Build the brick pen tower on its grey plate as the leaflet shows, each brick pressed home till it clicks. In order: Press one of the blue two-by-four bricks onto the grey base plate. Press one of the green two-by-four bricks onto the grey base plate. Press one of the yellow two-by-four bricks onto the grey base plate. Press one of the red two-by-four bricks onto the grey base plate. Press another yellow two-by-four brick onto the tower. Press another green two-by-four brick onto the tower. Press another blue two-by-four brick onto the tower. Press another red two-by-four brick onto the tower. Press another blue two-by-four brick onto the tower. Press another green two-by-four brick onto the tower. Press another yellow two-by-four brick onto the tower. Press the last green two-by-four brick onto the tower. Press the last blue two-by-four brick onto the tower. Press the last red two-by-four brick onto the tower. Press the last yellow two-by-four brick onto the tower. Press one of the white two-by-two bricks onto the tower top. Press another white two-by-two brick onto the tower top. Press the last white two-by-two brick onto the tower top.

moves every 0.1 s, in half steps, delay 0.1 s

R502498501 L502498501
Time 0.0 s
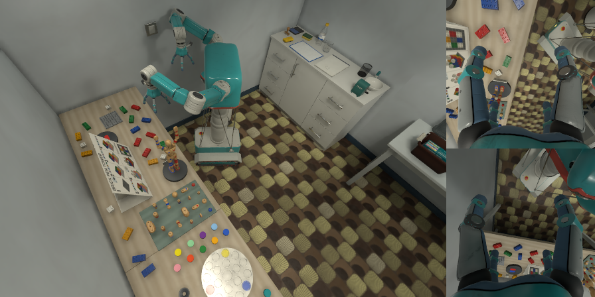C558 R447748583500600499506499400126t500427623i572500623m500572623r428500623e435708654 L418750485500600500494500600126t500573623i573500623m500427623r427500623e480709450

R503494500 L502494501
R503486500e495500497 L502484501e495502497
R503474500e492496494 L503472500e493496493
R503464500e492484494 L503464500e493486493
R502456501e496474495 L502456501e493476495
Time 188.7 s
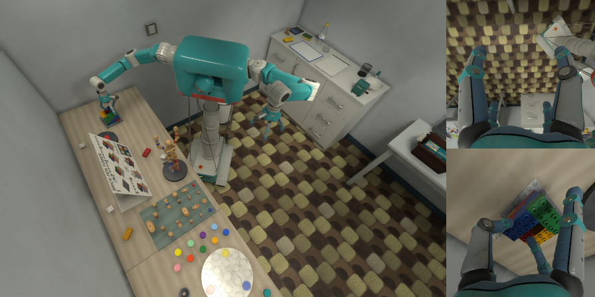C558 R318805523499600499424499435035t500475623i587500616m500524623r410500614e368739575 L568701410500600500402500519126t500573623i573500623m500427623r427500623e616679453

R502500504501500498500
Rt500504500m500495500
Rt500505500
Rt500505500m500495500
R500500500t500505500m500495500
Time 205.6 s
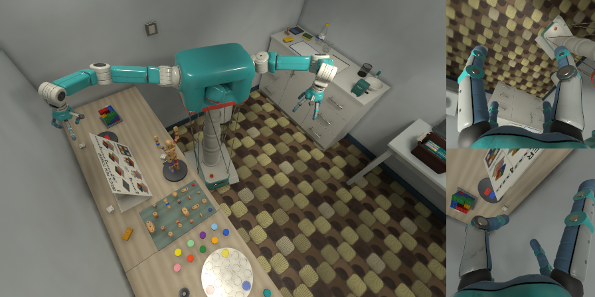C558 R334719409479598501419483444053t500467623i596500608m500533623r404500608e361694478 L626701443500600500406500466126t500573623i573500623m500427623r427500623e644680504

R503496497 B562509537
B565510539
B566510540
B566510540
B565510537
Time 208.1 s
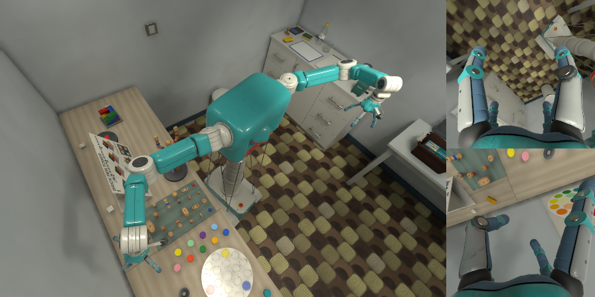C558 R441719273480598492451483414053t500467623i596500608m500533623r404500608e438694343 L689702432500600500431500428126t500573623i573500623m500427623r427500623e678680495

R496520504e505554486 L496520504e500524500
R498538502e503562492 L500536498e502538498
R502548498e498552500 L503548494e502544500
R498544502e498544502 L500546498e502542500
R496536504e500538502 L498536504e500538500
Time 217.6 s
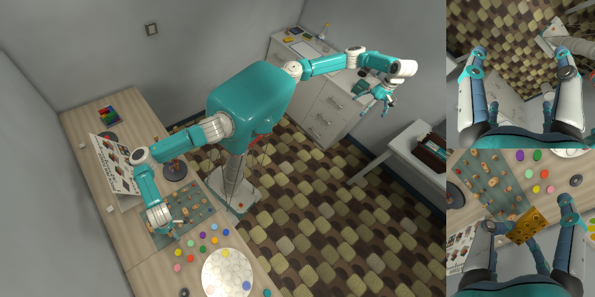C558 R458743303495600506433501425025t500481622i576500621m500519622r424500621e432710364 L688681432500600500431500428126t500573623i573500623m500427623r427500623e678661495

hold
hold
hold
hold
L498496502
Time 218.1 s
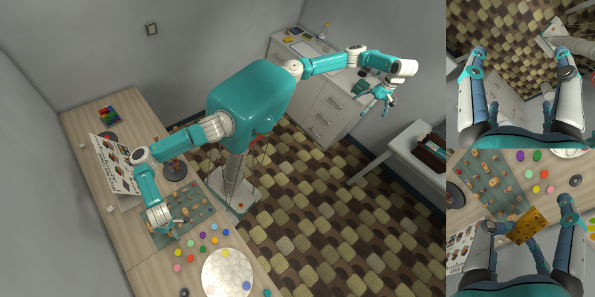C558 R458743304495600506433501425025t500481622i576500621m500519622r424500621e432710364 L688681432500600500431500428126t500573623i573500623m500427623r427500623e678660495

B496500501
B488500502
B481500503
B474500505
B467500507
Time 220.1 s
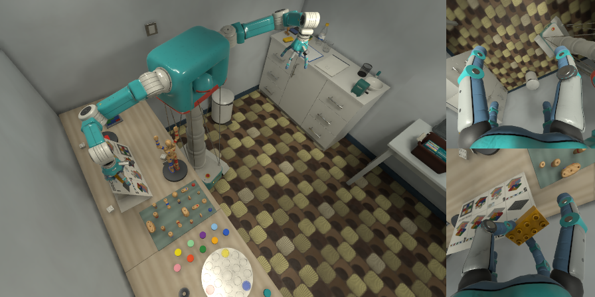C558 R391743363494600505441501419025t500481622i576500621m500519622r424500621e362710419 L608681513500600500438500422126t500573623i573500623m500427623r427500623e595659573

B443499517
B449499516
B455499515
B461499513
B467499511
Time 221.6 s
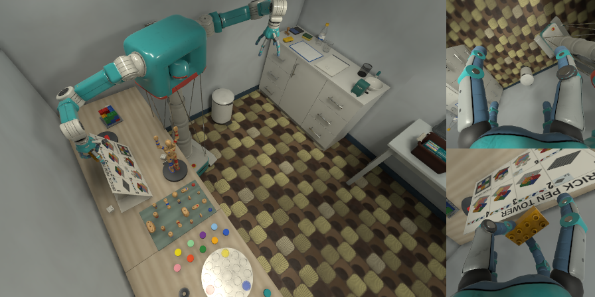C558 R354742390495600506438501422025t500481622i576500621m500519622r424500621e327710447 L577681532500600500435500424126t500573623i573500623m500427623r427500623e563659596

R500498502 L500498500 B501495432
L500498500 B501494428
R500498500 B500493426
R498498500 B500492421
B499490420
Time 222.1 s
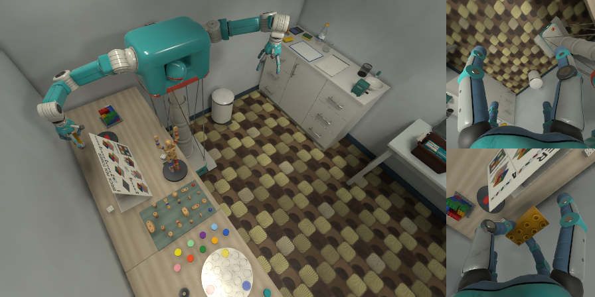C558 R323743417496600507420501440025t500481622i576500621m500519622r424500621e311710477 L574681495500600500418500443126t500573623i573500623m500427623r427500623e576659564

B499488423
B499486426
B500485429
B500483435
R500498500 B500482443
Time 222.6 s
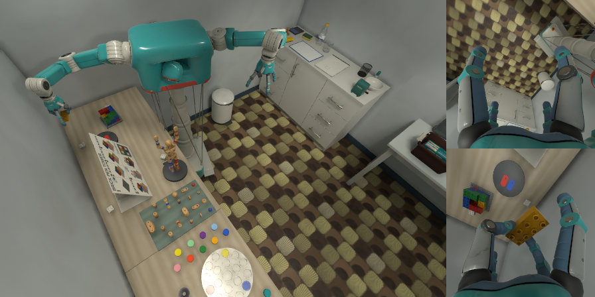C558 R297743454498600508406501465025t500481622i576500621m500519622r424500621e303710516 L561681460500600500405500468126t500573623i573500623m500427623r427500623e581659524

R502498499 B501480451
L499498503 B502479457
R499498498 B503478467
B503478479
R502498499 L503498501 B504477492
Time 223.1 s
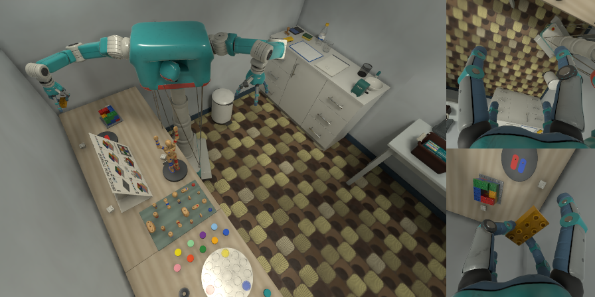C558 R287743477500600508402501480025t500481622i576500621m500519622r424500621e303710540 L549681443500600500401500483126t500573623i573500623m500427623r427500623e579659501

R502496499
hold
R498498501 L499496506
hold
hold
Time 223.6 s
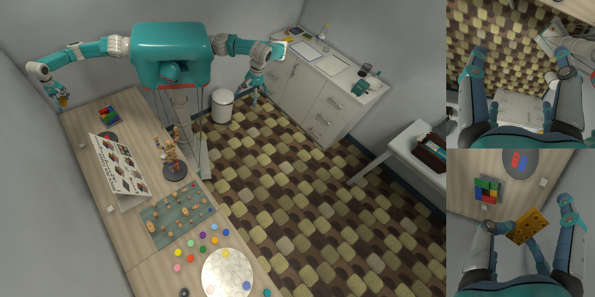C558 R287743478500600508402501481025t500481622i576500621m500519622r424500621e303710542 L548681442500600500401500484126t500573623i573500623m500427623r427500623e579659498

hold
hold
hold
hold
R509524515499490498500e509500525 B500500500
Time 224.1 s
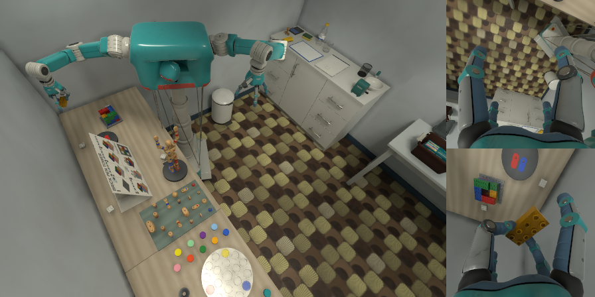C558 R287743477500600508402501480025t500481622i576500621m500519622r424500621e303710541 L549681443500600500401500484126t500573623i573500623m500427623r427500623e579659499

R519556531496480498500e521510548
R527580551495474496500
R536594558495470496500
R541600555494470499500
R544602555494470499500
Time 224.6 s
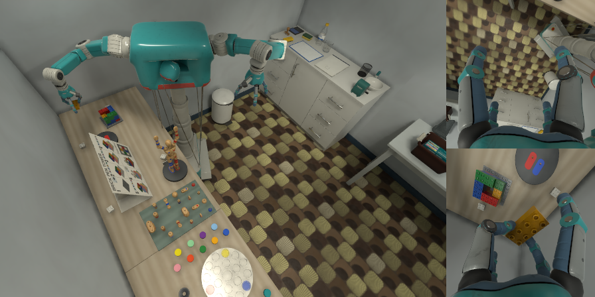C558 R294762489500600505409502460025t500481622i576500621m500519622r424500621e310714554 L549681443500600500401500484126t500573623i573500623m500427623r427500623e579660499

R544600560496472498500
R543600563496474498500
R542600561496478500500
R540598557496480500500
R531580542498486501500
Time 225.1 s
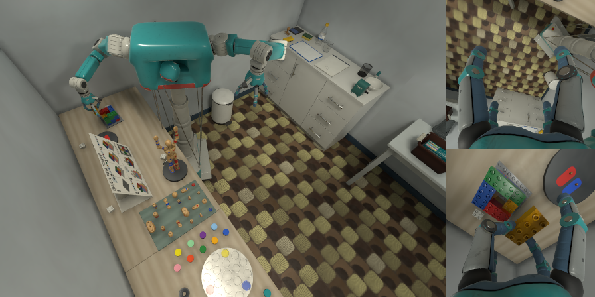C558 R306791504500600501421501439025t500481622i576500621m500519622r424500621e326720570 L549681442500600500401500484126t500573623i573500623m500427623r427500623e579660499

R520558528498490501500
R508530514
R503510505
hold
hold
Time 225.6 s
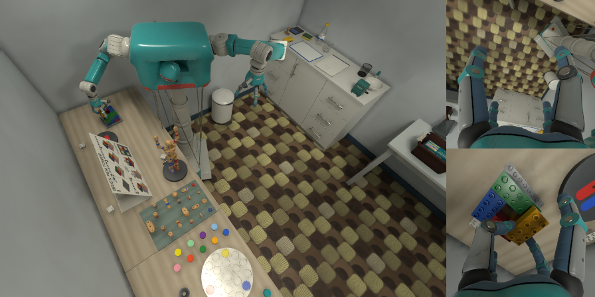C558 R310802509500600500425500434025t500481622i576500621m500519622r424500621e333723573 L549681442500600500401500484126t500573623i573500623m500427623r427500623e579660499

hold
hold
hold
hold
R497516499499500498500
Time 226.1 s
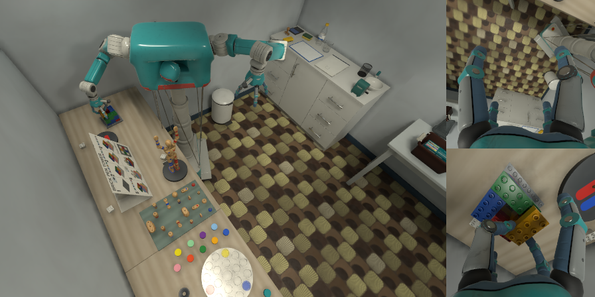C558 R310802509500600500425500434025t500481622i576500621m500519622r424500621e333723573 L549681442500600500401500484126t500573623i573500623m500427623r427500623e579660499

R496534498495500496500
R499532498
R501520502
R501512502
R499508503
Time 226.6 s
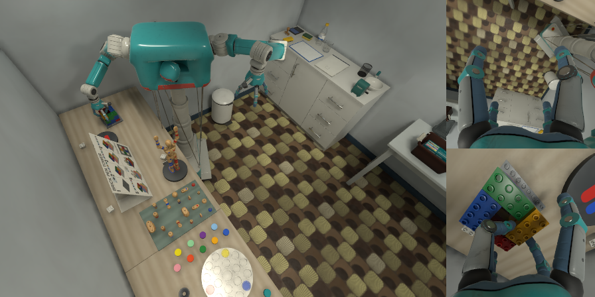C558 R309809509502600498425500434025t500481622i576500621m500519622r424500621e334726572 L549681442500600500401500484126t500573623i573500623m500427623r427500623e579660499

R498504501
hold
hold
hold
hold
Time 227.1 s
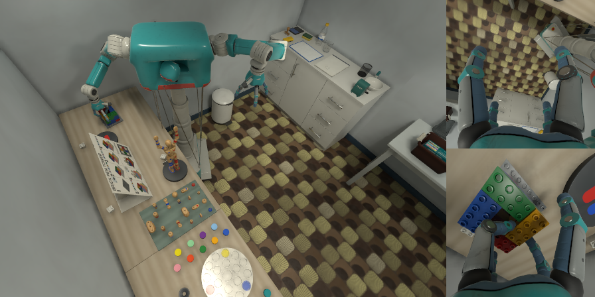C558 R309809509502600498425500434025t500481622i576500621m500519622r424500621e334727572 L549681442500600500401500484126t500573623i573500623m500427623r427500623e579660499

R500502500t500512494m500480490
Rt500499500m500499500
R500498500t500499500m500501500
R501492502t500498500m500503500
R501480502t500498500
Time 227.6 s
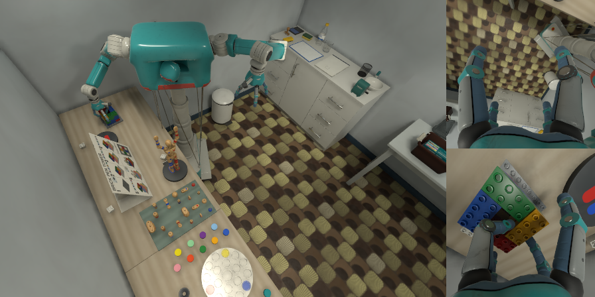C558 R309809509502600498425500434029t500478622i576500621m500521623r424500621e334727572 L549681442500600500401500484126t500573623i573500623m500427623r427500623e579660499

R500470500i501500499m500502500r499500499
R498478501
R498490501i511500495m500502500r489500495
Rt500499501i512500493m500502501r488500493
R500498500t500498501i515500491m500502500r485500491
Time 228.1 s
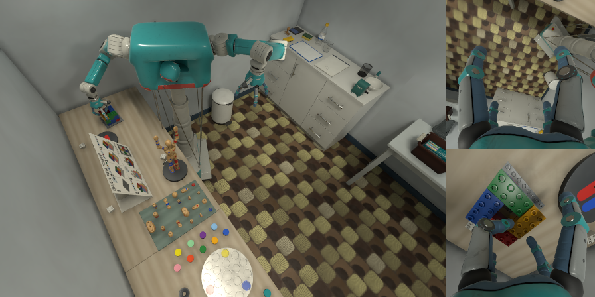C558 R309805509502600498425500434033t500477622i581500619m500523623r418500619e334725573 L549681442500600500401500484126t500573623i573500623m500427623r427500623e579660499

Rt500502501i513500491m500497500r488500491
R505498497501500502500t500504500m500495500
R509500492t500505500r495500496
R512500488504502502500t500505500m500496500
R510500489t500504500m500495500
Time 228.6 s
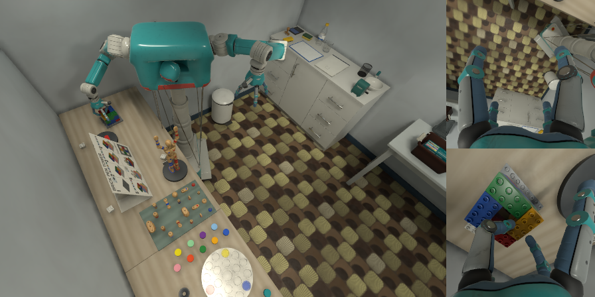C558 R310805508501600499425500434027t500480623i596500609m500520623r404500609e334725572 L549681442500600500401500484126t500573623i573500623m500427623r427500623e579660499

R506498494t500505500m500495500
R502500499t500505500m500495500
R500506500t500505500m500495500
R500512500t500505500m500495500
R501516502t500501500m500495500
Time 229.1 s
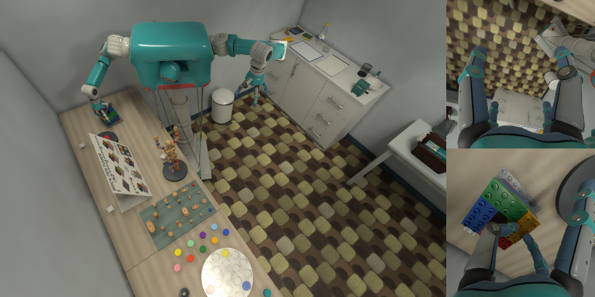C558 R312806507500600500424500434015t500486623i596500609m500514623r404500608e334727571 L549681442500600500401500484126t500573623i573500623m500427623r427500623e579660499

R501524502t500500499m500495500
R500528500t500500499m500498500
R501530502t500512494i498500502m500488493r501500501
R502530503t500522488i496500504m500476483r504500503
R502530503t500529482i495500504m500467473r506500505
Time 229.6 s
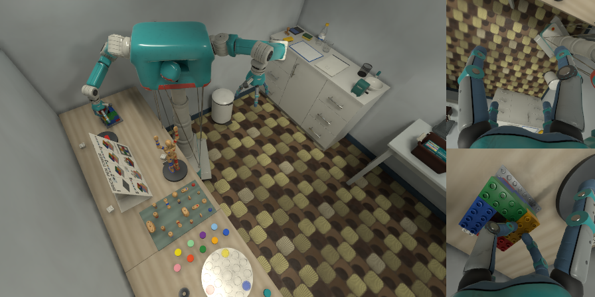C558 R311807506499600500425499434014t500485623i596500609m500512622r404500609e334727570 L550681443500600500401500484126t500573623i573500623m500427623r427500623e579659499

Ri494500505m500467474
Ri495500504r505500504
R501526502t500526483i495500503r505500503
R501510502t500517490i499500501m500478485r501500501
R501490502t500498498i505500496m500501498r496500496
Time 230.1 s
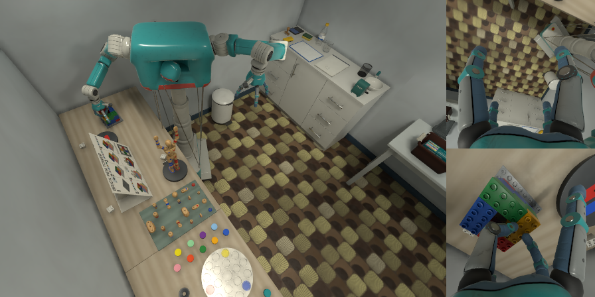C558 R311807507500600500424500435013t500485623i588500616m500512622r412500615e334728570 L550681443500600500401500484126t500573623i573500623m500427623r427500623e579660499

R501478502t500483500i509500493m500519501r492500494
R500466500t500480501i505500495m500523502r495500496
R500462500t500483502i503500497m500522503
R497462495501500502500t500493501i502500498m500511501r497500497
R485470476t500499500m500504500
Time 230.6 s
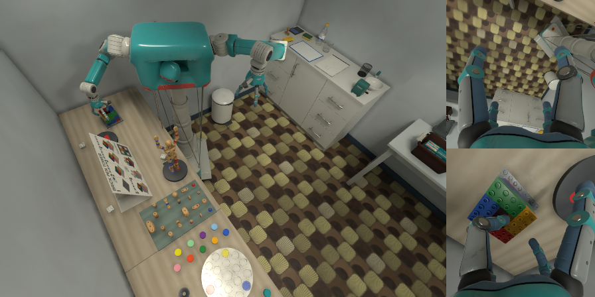C558 R312800507500600500424500435051t500467623i594500610m500532623r405500610e333725572 L549681442500600500401500484126t500573623i573500623m500427623r427500623e579660499

R473480453
R462498427r497500497
R452514407500502500500r497500497
R447522399
R447524399500502500500
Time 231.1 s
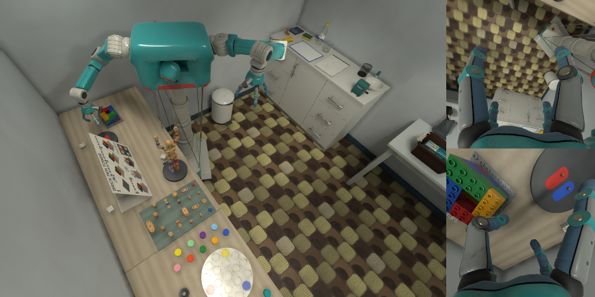C558 R302799488500600500424500435054t500467623i596500609m500534623r406500611e324729559 L549681442500600500401500484126t500573623i573500623m500427623r427500623e579660499

R450526399
R450530399500502500500
R453538405
R458542418498502501500
R471536445
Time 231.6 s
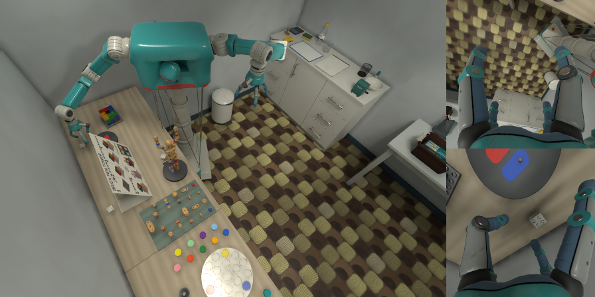C558 R288808461500600500423501436054t500467623i596500609m500534623r407500611e316736529 L549681442500600500401500484126t500573623i573500623m500427623r427500623e579660499

R484526470
R494516490
hold
R501500502500502500500
hold
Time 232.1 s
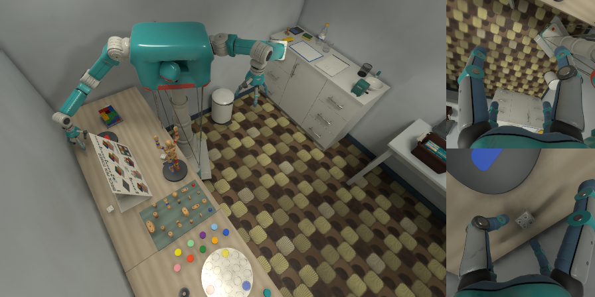C558 R285814455500600500422500437054t500467623i596500609m500534623r407500611e317738517 L549681442500600500401500484126t500573623i573500623m500427623r427500623e579660499

hold
hold
R497524492500506500500t500505500m500495500r497500497
R497548483500512500500
R499550487500510500500t500505500m500495500
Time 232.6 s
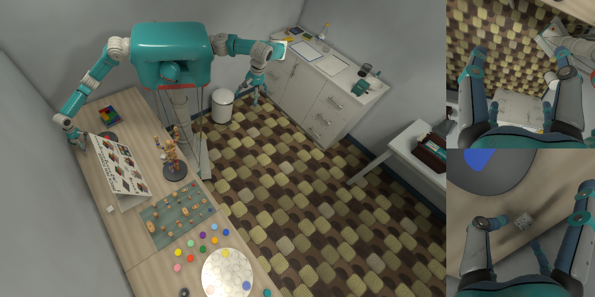C558 R285818454500600500420500440050t500469623i596500609m500532623r407500611e318739515 L549681442500600500401500484126t500573623i573500623m500427623r427500623e579660499

R502538496t500505500m500495500
R501522502t500505500m500495500r497500497
Rt500505500m500495500
R500500500t500505500m500495500
Rt500505500m500495500
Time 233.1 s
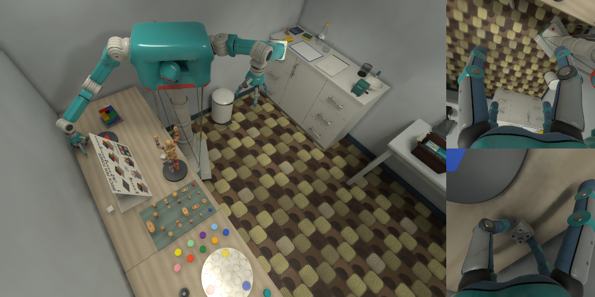C558 R285825453500600500418500443035t500476623i596500609m500525623r407500612e321742508 L549681442500600500401500484126t500573623i573500623m500427623r427500623e579660499

Rt500505500m500495500
Rt500505500m500495500
R499498503t500505498m500492497r497500497
Rt500515492i496500503m500478488r499500499
Rt500523485i495500504m500466477r501500501
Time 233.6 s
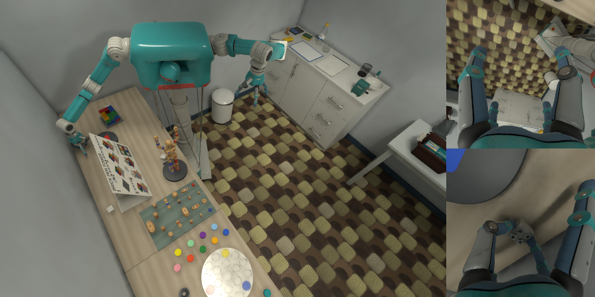C558 R285825453500600500418500443028t500481624i596500609m500522624r408500612e321742508 L549681442500600500401500484126t500573623i573500623m500427623r427500623e579660499

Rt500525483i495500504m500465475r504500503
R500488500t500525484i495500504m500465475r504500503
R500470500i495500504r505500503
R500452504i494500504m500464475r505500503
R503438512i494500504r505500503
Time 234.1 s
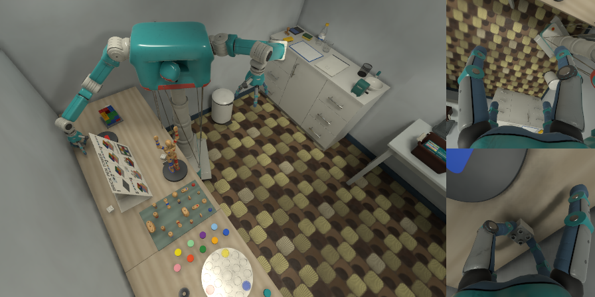C558 R285821453500600500418500442025t500483622i589500614m500521623r413500616e320741510 L549681442500600500401500484126t500573623i573500623m500427623r427500623e579660499

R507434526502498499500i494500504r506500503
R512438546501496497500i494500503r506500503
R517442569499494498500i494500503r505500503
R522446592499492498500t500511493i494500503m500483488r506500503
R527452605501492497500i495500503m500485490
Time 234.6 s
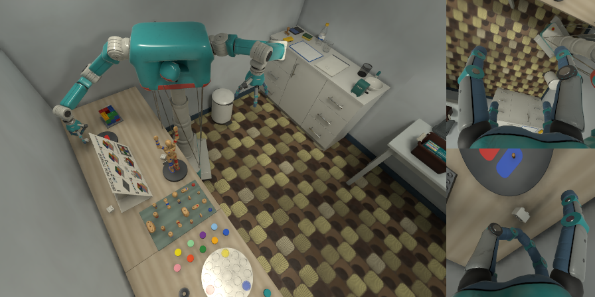C558 R288805465500600500420500440000t500495616i580500619m500503614r421500620e316736527 L549681442500600500401500484126t500573623i573500623m500427623r427500623e579660499

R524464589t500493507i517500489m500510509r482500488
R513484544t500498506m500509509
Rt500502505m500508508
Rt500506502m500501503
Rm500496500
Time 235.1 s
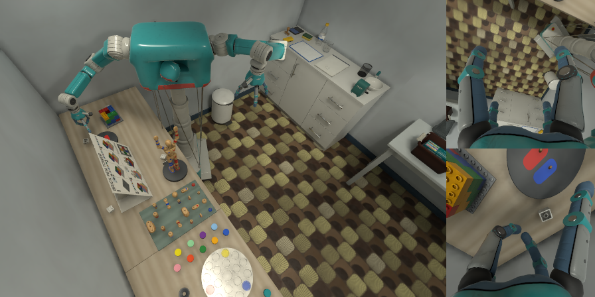C558 R292800479501600500422501437004t500494623i595500610m500511623r405500610e317731546 L549681442500600500401500484126t500573623i573500623m500427623r427500623e579660499

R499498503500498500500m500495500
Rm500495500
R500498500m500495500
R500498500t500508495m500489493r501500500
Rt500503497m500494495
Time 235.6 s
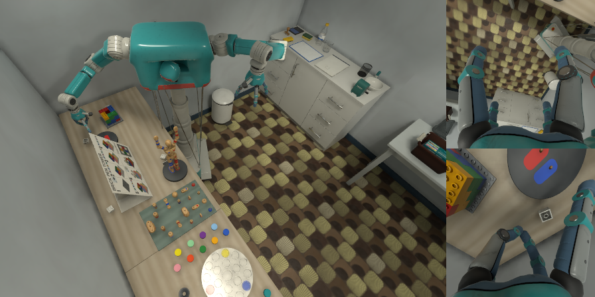C558 R292800479502600500423501437000t500496624i596500609m500507624r404500609e317731545 L549681442500600500401500484126t500573623i573500623m500427623r427500623e579660499

Rt500487501m500510499r500500499
Rt500473501m500524500
Rm500526501r499500500
Rt500481499r501500501
Rm500511500r500500501
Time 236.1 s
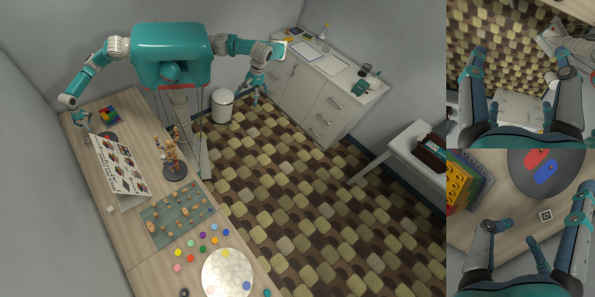C558 R292800479501600500423501437039t500473624i596500609m500526623r404500608e317731546 L549681442500600500401500484126t500573623i573500623m500427623r427500623e579660499

hold
Rr499500499
hold
hold
Rr497500498
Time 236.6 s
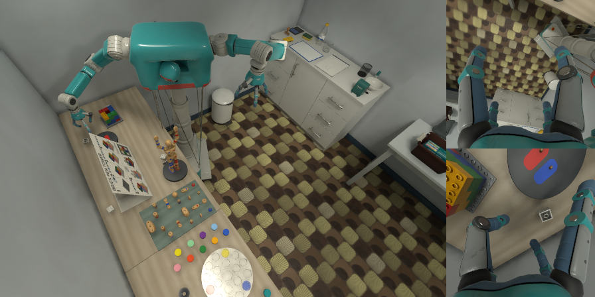C558 R292800479501600500423501437052t500467623i596500609m500533623r406500610e317731545 L549681442500600500401500484126t500573623i573500623m500427623r427500623e579660499

hold
Rr497500497
Rr499500499
hold
hold
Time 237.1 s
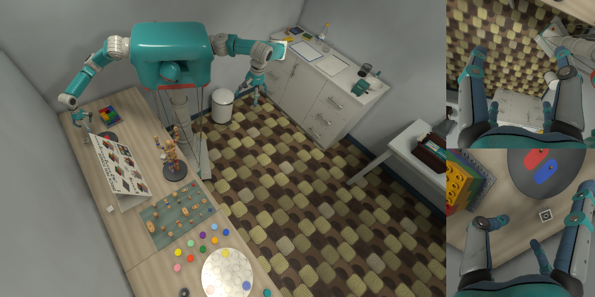C558 R292800479501600500423501437052t500467623i596500609m500533623r404500608e317731545 L549681442500600500401500484126t500573623i573500623m500427623r427500623e579660499

R493516481500510500500
R487534461500522500500
R483552442499534503500
R481560434499538503500
R485550446499532503500
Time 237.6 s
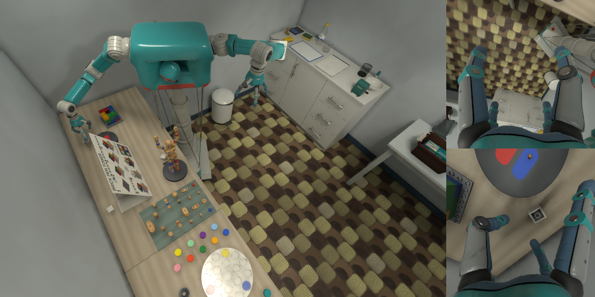C558 R289809470501600500412501453053t500467623i596500609m500533623r404500608e318736536 L549681442500600500401500484126t500573623i573500623m500427623r427500623e579660499

R491532466501522502500
R496516486
R501504497498502501500
hold
R498498501
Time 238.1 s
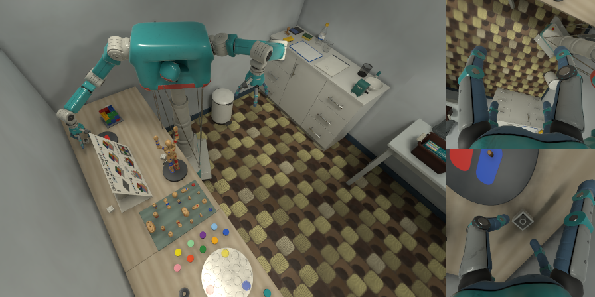C558 R288815463500600500406500465053t500467623i596500609m500533623r404500608e320741525 L549681442500600500401500484126t500573623i573500623m500427623r427500623e579660499

hold
hold
hold
R500510500t500505500m500496500
R500526500500502500500m500495500
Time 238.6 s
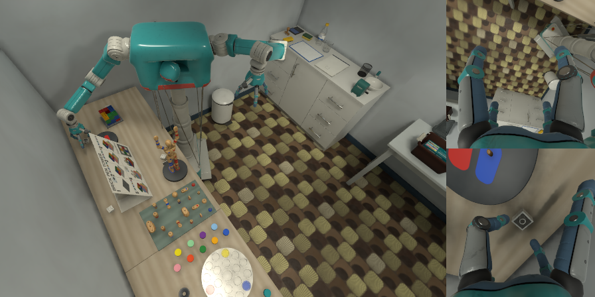C558 R287816463500600500406500465052t500467623i596500609m500533623r404500608e320741525 L549681442500600500401500484126t500573623i573500623m500427623r427500623e579660499

R500532500t500505500m500495500
R498528501t500505500m500495500
R499522503t500505500m500495500
R501518502t500505500m500495500
Rt500505500m500495500
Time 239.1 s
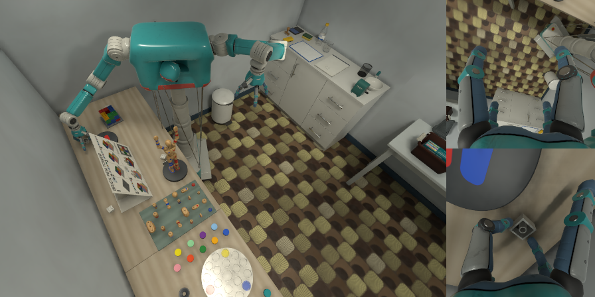C558 R287823463500600500406500466037t500476623i596500609m500526623r404500608e322743521 L549681442500600500401500484126t500573623i573500623m500427623r427500623e579660499

R500502500t500505500m500495500
Rt500505500m500495500
Rm500495500
Rt500510496i499500500m500486494r502500502
Rt500519489i497500503m500473484r505500504
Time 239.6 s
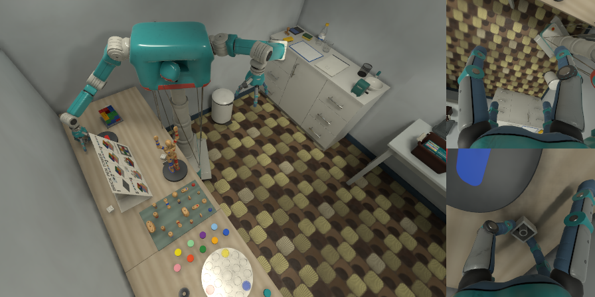C558 R287824463500600500406500466028t500480624i596500609m500522624r404500608e323744521 L549681442500600500401500484126t500573623i573500623m500427623r427500623e579660499

R500496500t500526482i494500505m500464473
R500482500t500525483i494500505m500465475r505500504
R499466503t500525484i494500504m500464475r505500504
R498452504i495500504r505500504
R488442507i496500503r506500504
